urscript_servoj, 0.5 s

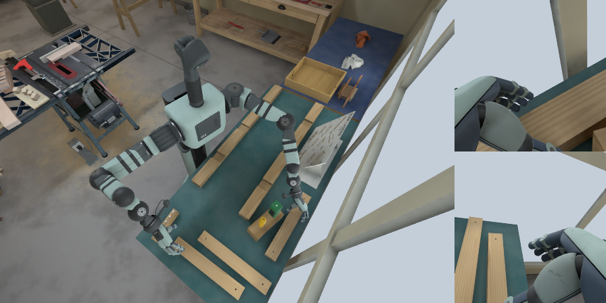R joints 141 94 67 114 72 0 -38, 451 -398 299, 16 43 -89, 94 -34 0, 80, tips 13 -7 104, 18 86 105, 3 86 105, -11 86 102. L joints 88 22 49 64 11 9 -16, 674 118 45, 12 -48 -87, -97 -24 0, 71, tips 13 2 105, 18 -81 106, 4 -81 105, -10 -82 102. Torso joints 812. Base. Camera 723 -348 1206, -43 33 -84, 64 77 -2
servoj([2.4565, 1.6412, 1.1635, 1.9920, 1.2605, -0.0007, -0.6709]) # right
rq_move(0) # right
set_thumb([0.013, -0.007, 0.104]) # right
set_index([0.018, 0.086, 0.105]) # right
set_middle([0.003, 0.086, 0.105]) # right
set_ring([-0.011, 0.086, 0.102]) # right
servoj([1.5334, 0.3844, 0.8600, 1.1250, 0.1867, 0.1636, -0.2714]) # left
rq_move(31) # left
set_thumb([0.013, 0.002, 0.105]) # left
set_index([0.018, -0.081, 0.106]) # left
set_middle([0.004, -0.081, 0.105]) # left
set_ring([-0.010, -0.082, 0.102]) # left
set_torso([0.812])
set_base([0.000, 0.000, 0.0000])

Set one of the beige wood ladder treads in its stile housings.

servoj([2.4576, 1.6404, 1.1648, 1.9916, 1.2627, -0.0019, -0.6703]) # right
set_middle([0.004, 0.086, 0.105]) # right
set_ring([-0.011, 0.087, 0.102]) # right
servoj([1.4538, 0.3649, 0.8841, 1.0474, 0.1496, 0.1555, -0.3074]) # left
set_ring([-0.010, -0.081, 0.102]) # left
set_base([0.000, 0.000, 0.0002])
